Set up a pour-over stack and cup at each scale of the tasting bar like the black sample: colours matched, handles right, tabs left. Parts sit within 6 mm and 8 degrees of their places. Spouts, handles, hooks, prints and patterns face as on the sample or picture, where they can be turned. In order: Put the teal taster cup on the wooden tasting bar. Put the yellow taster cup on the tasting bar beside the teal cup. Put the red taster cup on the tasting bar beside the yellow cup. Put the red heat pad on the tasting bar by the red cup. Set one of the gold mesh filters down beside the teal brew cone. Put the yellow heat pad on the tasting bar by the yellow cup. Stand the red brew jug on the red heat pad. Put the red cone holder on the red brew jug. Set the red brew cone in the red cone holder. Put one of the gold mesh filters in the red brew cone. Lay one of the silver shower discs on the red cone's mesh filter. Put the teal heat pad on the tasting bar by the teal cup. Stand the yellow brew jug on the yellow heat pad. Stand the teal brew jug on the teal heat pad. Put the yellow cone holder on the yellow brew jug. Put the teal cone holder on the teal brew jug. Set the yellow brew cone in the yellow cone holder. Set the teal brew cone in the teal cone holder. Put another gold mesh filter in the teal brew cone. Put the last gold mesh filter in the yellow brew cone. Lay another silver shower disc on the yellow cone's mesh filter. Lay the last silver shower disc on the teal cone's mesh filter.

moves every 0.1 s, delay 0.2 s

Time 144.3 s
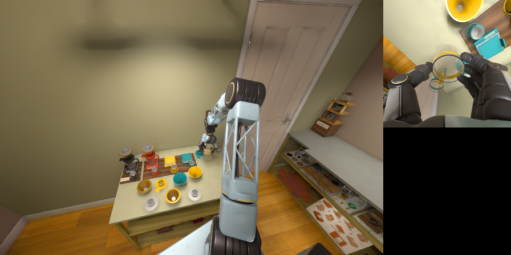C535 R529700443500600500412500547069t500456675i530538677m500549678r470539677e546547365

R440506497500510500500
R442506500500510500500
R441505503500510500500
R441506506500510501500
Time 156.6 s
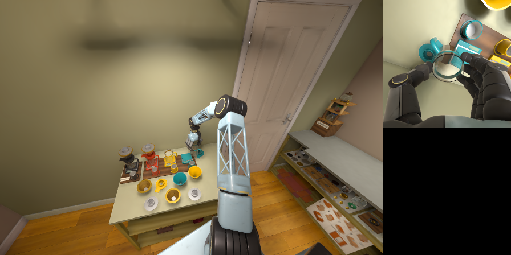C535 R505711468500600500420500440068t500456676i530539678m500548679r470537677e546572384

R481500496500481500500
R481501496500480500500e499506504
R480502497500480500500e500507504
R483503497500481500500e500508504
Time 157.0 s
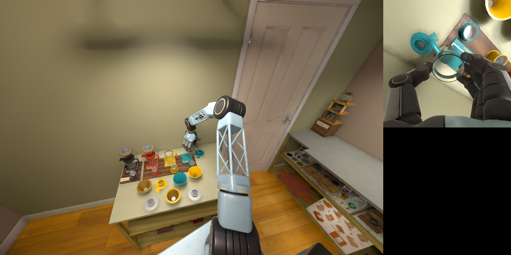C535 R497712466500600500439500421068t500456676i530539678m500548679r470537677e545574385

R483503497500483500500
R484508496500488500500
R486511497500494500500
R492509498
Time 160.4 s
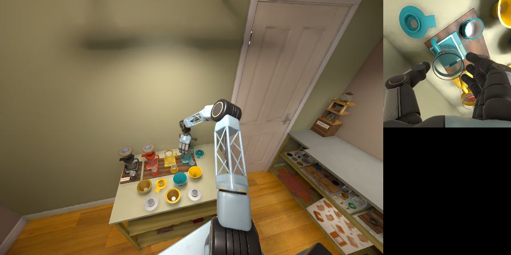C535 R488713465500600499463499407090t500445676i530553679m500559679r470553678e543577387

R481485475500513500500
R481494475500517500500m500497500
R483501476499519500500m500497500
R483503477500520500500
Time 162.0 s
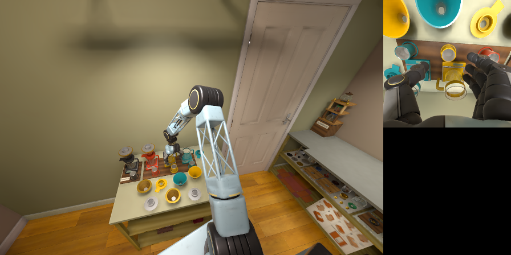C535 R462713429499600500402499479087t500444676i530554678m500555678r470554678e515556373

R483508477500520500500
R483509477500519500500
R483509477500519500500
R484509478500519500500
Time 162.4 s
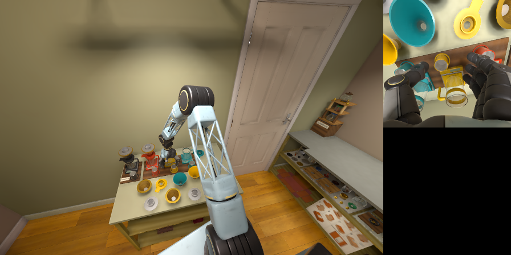C535 R454716418499600500401499511087t500444676i530554678m500555678r470554678e502554368

R484510478500520500500
R484511478500520500500
R484512478500520499500
R484512479500519500500
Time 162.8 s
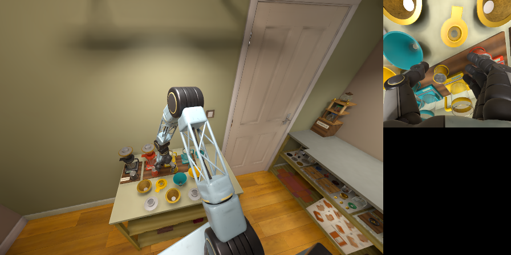C535 R447720410499600500408499538087t500444676i530554678m500555679r470554678e491554364

R485513479500519500500
R486515481500519500500
R487518482499519500500
R488519484499517500500
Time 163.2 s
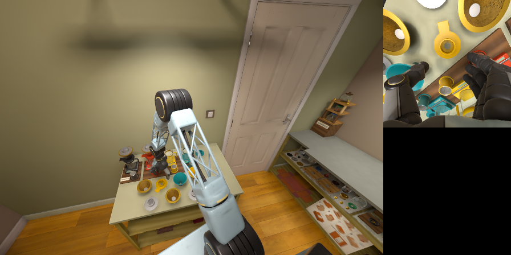C535 R441726401500600501422500562087t500444676i530554678m500555679r470554678e480556359

R492520489500512500500
R495519492500506500500
R498513496500502500500
hold
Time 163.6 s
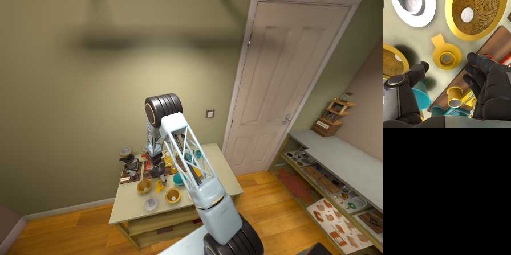C535 R438734396500600500434500575087t500444676i530554678m500555679r470554678e472561359

hold
hold
hold
R500500500t500503500i500497500m500497500r500497500
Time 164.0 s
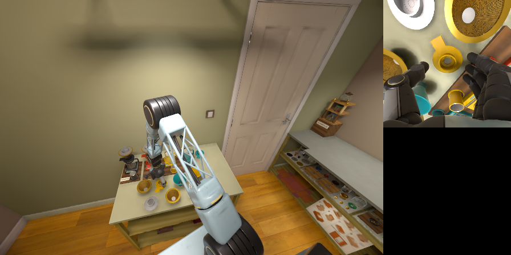C535 R438735396500600500435500576087t500444676i530554678m500555679r470554678e472561359

Rt500507500i500493500m500494500r500493500
Rt500510500i500490500m500491500r500490500
Rt500510500i500495500m500489500r500495500
Rt500505500i500495500m500495500r500495500
Rt500504500i500496500m500495500r500496500
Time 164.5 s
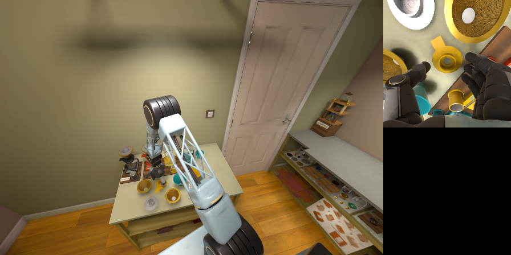C535 R437735396500600500434500576074t500451676i530546678m500548679r470547678e472561359

Rt500504499m500498499r500496499
Rt500501500i500499500r500499500
Rt500504500i500498500m500498500r500498500
Rt500500501i500499500m500499500r500499500
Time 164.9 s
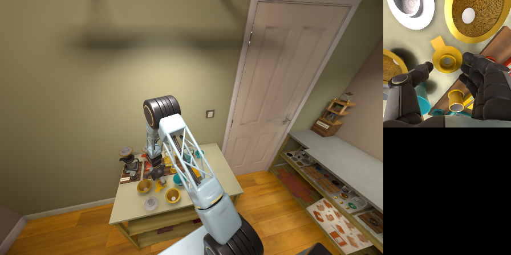C535 R437735396500600500434500576062t500456676i530542678m500542678r470542678e472561359

R501504501500499500500t500499500r500499500
R503511501500496500500t500499500
R504517501500494500500
R503518501500495500500
R501514501
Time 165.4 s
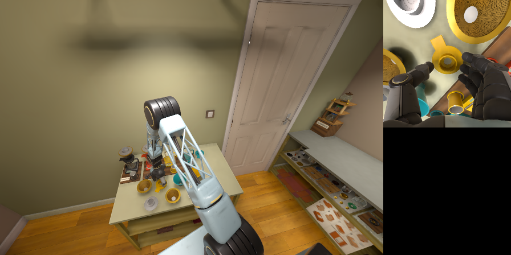C535 R438739396500600500431500572061t500456676i530542678m500541678r470542678e471564361

R500507500500499500500
hold
hold
hold
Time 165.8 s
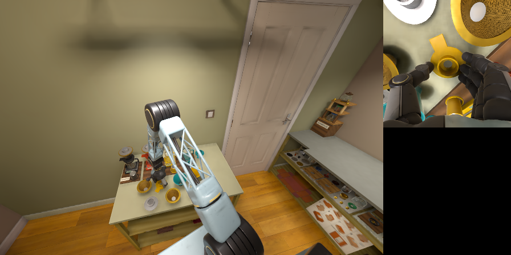C535 R439743396500600500429501571061t500456676i530542678m500541678r470542678e471567363

Rt500502500i500498500m500498500r500498500
Rt500506500i500494500m500495500r500495500
Rt500509500i500491500m500492500r500491500
Rt500511500i500494500m500490500r500490500
Rt500505499m500497500r500497500
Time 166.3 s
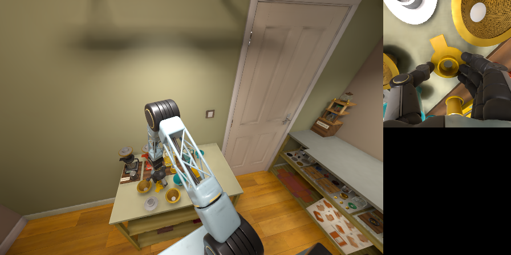C535 R439743396500600500429500571053t500460676i530537678m500537678r470537678e471567363

Rt500511497i500495499m500495499r500496499
Rt500517495i500491498m500490498r500494498
Rt500517495i500491498m500488497r500493498
R500498500t500517495i500492498m500484496r500492498
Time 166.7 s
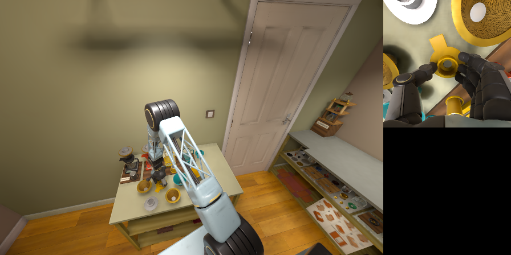C535 R439743396500600500429500571046t500467675i530530678m500537678r470530677e471567363

R501487502i500494499m500481496r500494499
R501473504500502500500t500514497m500479496
R502459509500509500500t500512497m500482497
R502454514500516500500t500511497i500499500m500484497r500500501
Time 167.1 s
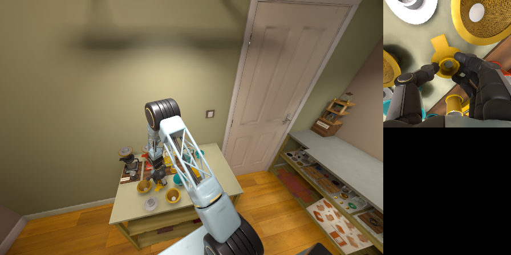C535 R439738397500600500430500571045t500470675i530523676m500538679r470523676e473563361

R503455522500519500500t500509497i500501500m500485497r500501500
R504459528500520500500t500507499m500487498r500502501
R506464535499520500500t500505499i500503501r500503501
R506468539499520500500t500504499m500488498
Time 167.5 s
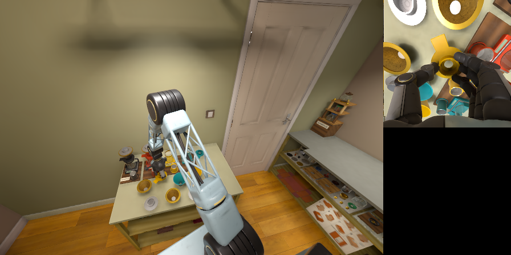C535 R440720405500600500449500586045t500470675i530524676m500539679r470524676e478553355

R507473543500520500500t500504499i500503501e510499505
R507476545500520500500t500504499m500489498r500502500
R508479546500519500500t500504499m500487497
R507482547500519500500t500505499r500501500
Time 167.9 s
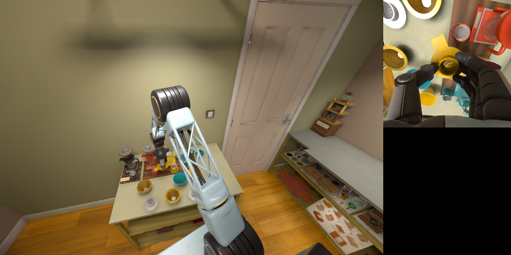C535 R443708422500600500476500597046t500468676i530526677m500538679r470526677e482552357

R507486548500519500500t500506499m500486497r500499500
R507488549500520500500t500509498i500499499
R508495548500519500500
R507503544501517500500r500498500
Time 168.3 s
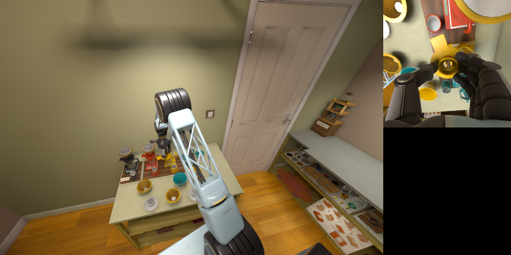C535 R446702441500600499503501600046t500467676i530526677m500536679r470527677e483557362

R505514531501512500500r500499500
R502518517501506500500
R501513506501502500500
Rt500508498i500500501m500488498
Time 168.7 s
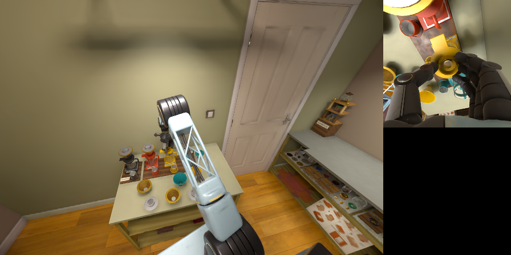C535 R447706455500600499521501598046t500467676i530525676m500536679r470525677e481567369

Rr500501500
R501500499
Rt500507499m500489498
R500501499501499501500t500506499i500501500
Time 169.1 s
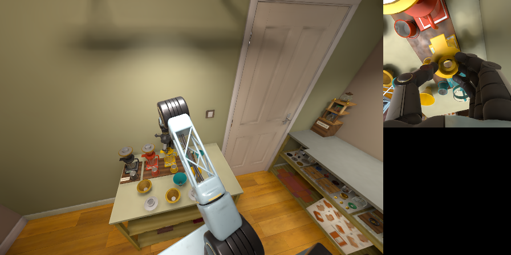C535 R448707455500600500521500598046t500467676i530526677m500536679r470526677e481567369

R501501498502499502500
R502502498503499502500t500505499m500490498r500501500
R501504499
R499505499m500489498
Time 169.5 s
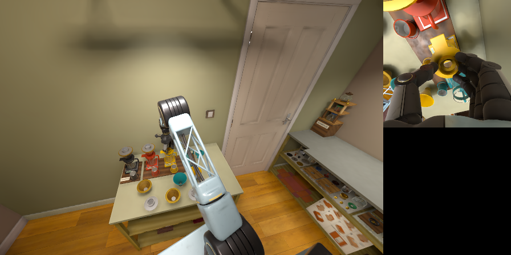C535 R448708455498600502520498598046t500467676i530526677m500536679r470526677e482566369

R499506500m500488498
R500506500
R501506500
R500506500m500490498
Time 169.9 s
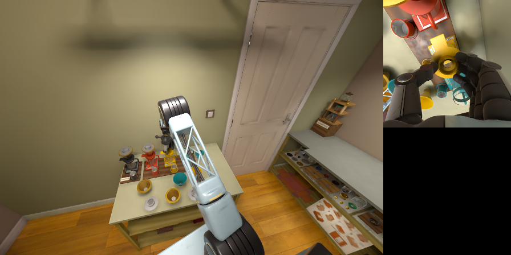C535 R448710455498600503520498598046t500466676i530527677m500536679r470527677e482567369

R500500500
hold
hold
hold
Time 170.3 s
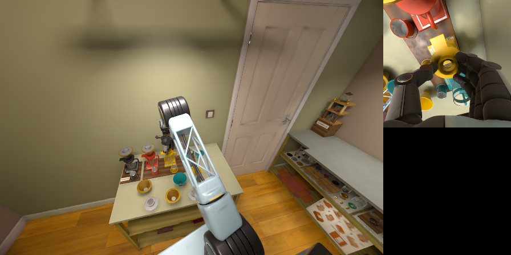C535 R448710455498600503520498598046t500466676i530527677m500536679r470527677e482567370

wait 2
Rt500504499m500493498
R500500499t500501500m500498500
R500499499t500499500m500501500
R500499500i500501500r500501500
Rt500499500i500502500r500502500
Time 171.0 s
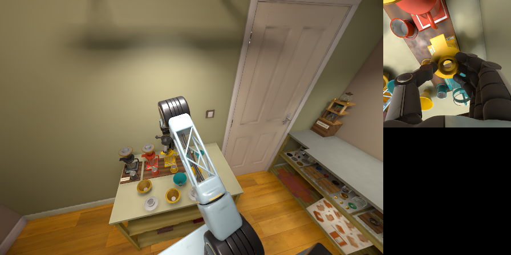C535 R448710455498600503520498598049t500465676i530527677m500538679r470527677e482567369

Rt500499500i500502500m500501500r500502500
Rt500496500i500504500m500503500r500504500
Rt500492499i500510500m500506499r500509500
Rt500491499i500512500m500507499r500511500
Rt500494499m500504499r500509500
Rt500497500m500501500
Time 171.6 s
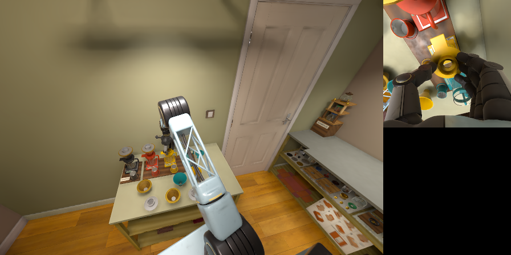C535 R448710455498600503520498598058t500460676i530534677m500541679r470534677e482567369

Ri500502501m500498500r500503501
hold
Rm500498500
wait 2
R501497500
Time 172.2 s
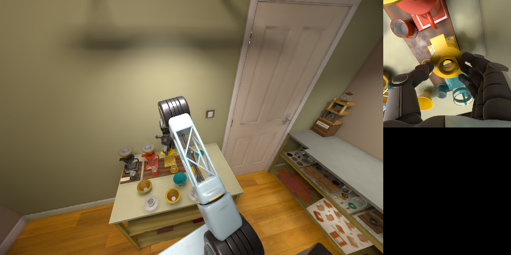C535 R448710455498600503520498598063t500456676i530541678m500542678r470542678e482567369

R502487500
R508478503500499500500
R525479510500498500500
R543489516499496500500
R553498520499495500500
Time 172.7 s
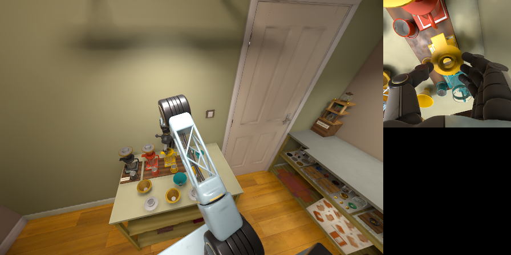C535 R450704456498600503519497598063t500456676i530541678m500542678r470542678e485563368

R553502521499493500500
R552505520500493499500
R552507521500493499500
R552508520500493499500
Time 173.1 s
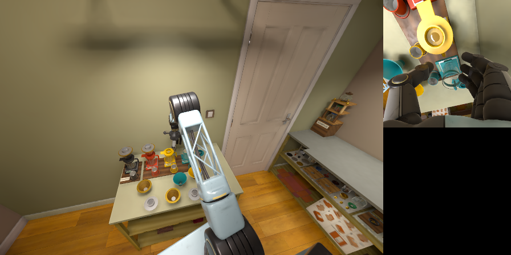C535 R470703463498600502511499599063t500456676i530541678m500542678r470542678e497564374

R552508520500493500500
R552508520500493500500
R552508520500493499500
R551513519500493499500
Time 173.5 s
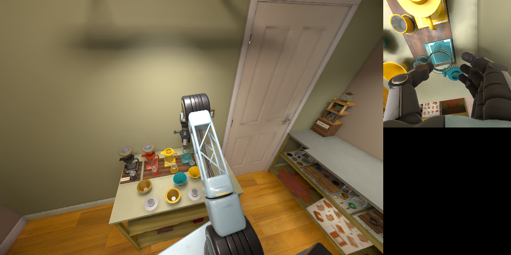C535 R491706472498600501501499600063t500456676i530541678m500542678r470542678e510568380

R548518519500493499500
R543528517500493500500
R535537513500493500500
R525544509500493499500
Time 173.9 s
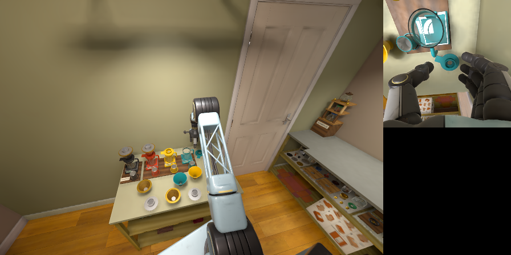C535 R512712480499600500491500600063t500456676i530541678m500542678r470542678e521576387

R515545506500493499500
R507538503500495499500
R502528501501497500500
R500514500501498500500
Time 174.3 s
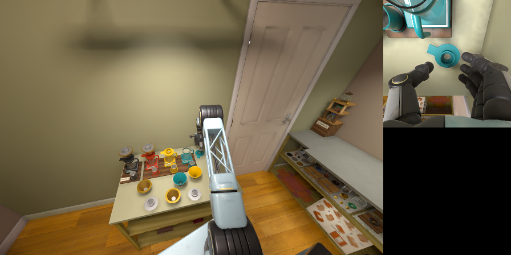C535 R521730483500600499481501598063t500456676i530541678m500542678r470542678e525590393

hold
hold
R500501499
R500508498500503500500
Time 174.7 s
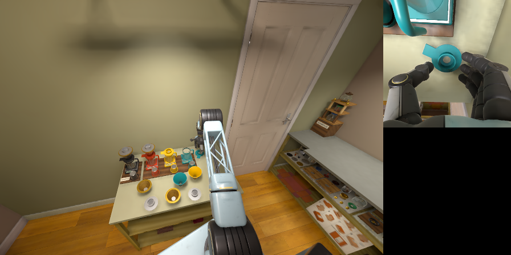C535 R521735483500600500479500598063t500456676i530541678m500542678r470542678e525592394

R500516497500505500500
R500520497500505500500
R500518499500503500500
R500510500
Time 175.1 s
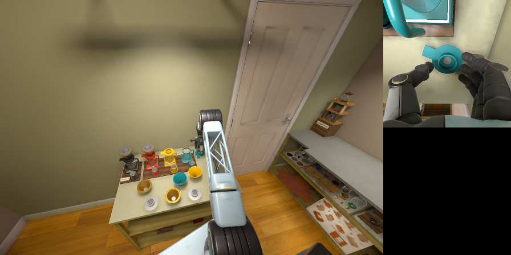C535 R521739482500600500483500599063t500456676i530541678m500542678r470542678e525595395

hold
hold
hold
hold
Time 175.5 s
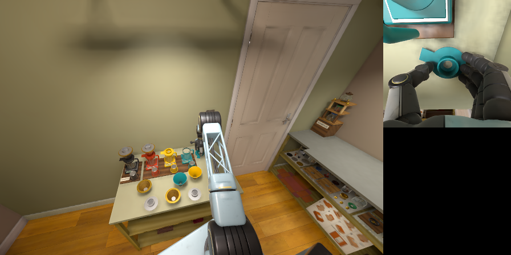C535 R521743482500600500485500599063t500456676i530541678m500542678r470542678e525597396

Rt500504500i500496500m500496500r500496500
Rt500507500i500493500m500493500r500493500
Rt500510500i500490500m500490500r500490500
Rt500506500i500494500m500495500r500494500
Rt500505500i500494500m500495500r500494500
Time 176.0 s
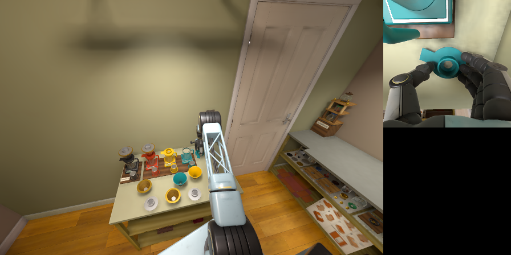C535 R521743482500600500485500599055t500460676i530537679m500538678r470537678e525597396

Rt500503499i500498499m500498499r500498499
Rt500510497i500495498m500493498r500495498
Rt500517495i500493498m500490498r500493498
R500493500t500518495i500493498m500488497r500493498
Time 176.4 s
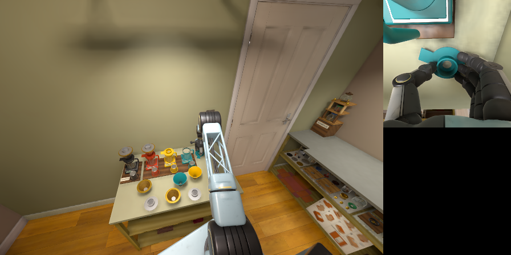C535 R521743482500600500485500599047t500464676i530530678m500535678r470531678e525597396

R500480500t500517496i500493499m500485497r500493499
R499464500i500495499m500481496r500495499
R499451499t500513497m500479496r500496500
R498445498t500511497i500499500m500484497r500498500
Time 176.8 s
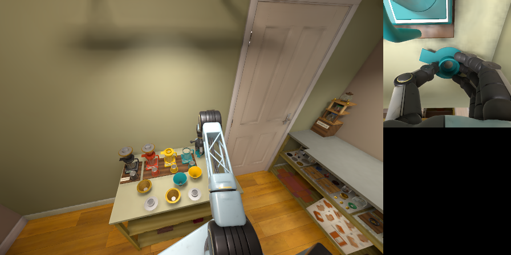C535 R521738482500600500485500599045t500470675i530522676m500538679r470524676e525591394

R497443498t500509498i500501500m500486497r500499500
R496447498500502500500t500506499i500502501m500487498r500501500
R495452498500505500500t500504499i500503501m500488498r500502501
R495460497499510500500t500504499i500503501m500489498r500503501
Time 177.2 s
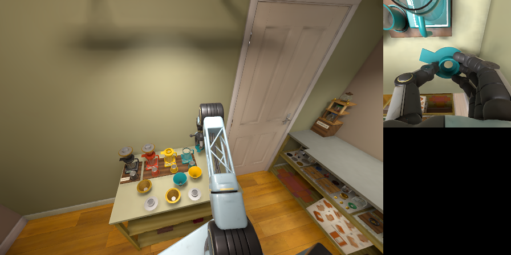C535 R520716482500600500485500599045t500469675i530522676m500538679r470523676e524576387

R495468497499515500500t500503499i500503501r500503501
R494476496499519500500t500502499m500490498
R490479495499519500500m500489498
R487484493499519500500t500505499i500499500m500488498
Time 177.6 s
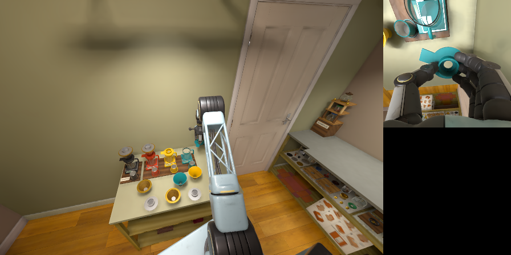C535 R518701480500600500501500600046t500467676i530525677m500537679r470526677e521568382

R483492492500519500500t500509498m500487497r500499499
R481500490500520500500t500511498i500498499r500498499
R479504489500519500500
R479506489500519500500t500509498
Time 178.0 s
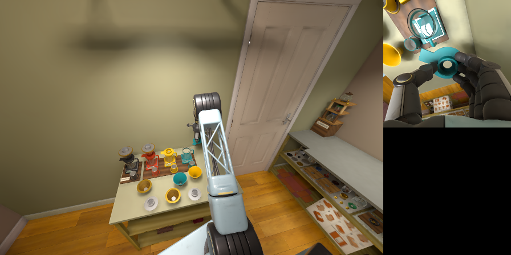C535 R512696478500600500528500596045t500466676i530525677m500535679r470526677e514565379

R479506489499519500500t500508498m500489498
R480506489499519500500t500507499r500500501
R480506489500519500500t500506499i500501501m500489498r500501501
R479507489500519500500t500505499
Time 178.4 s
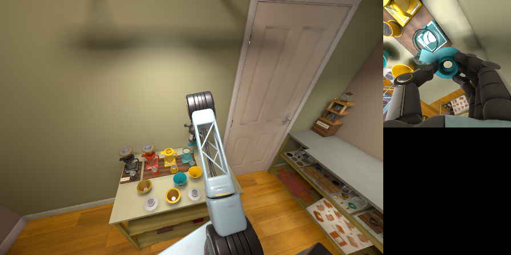C535 R504698473500600500553500585045t500467676i530524677m500536679r470525677e507564377

R479507489500519500500t500505499i500501501m500490498r500501500
R480508490500518500500t500504499i500501500m500491498r500502500
R480509489500517500500t500503499i500502500
R481510490500513500500
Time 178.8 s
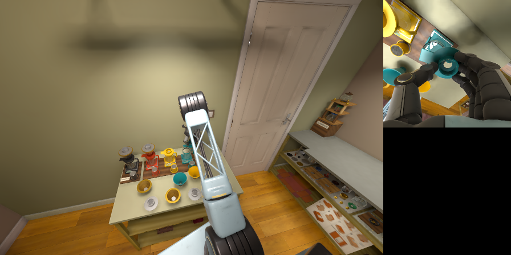C535 R497701469500600500572500569046t500467676i530525677m500536679r470525677e501564375

R482514490i500501500m500489498
R487513493t500507499i500499500m500489498r500499500
R494507497500500500500t500510497i500497499m500488497r500497499
Rt500511497
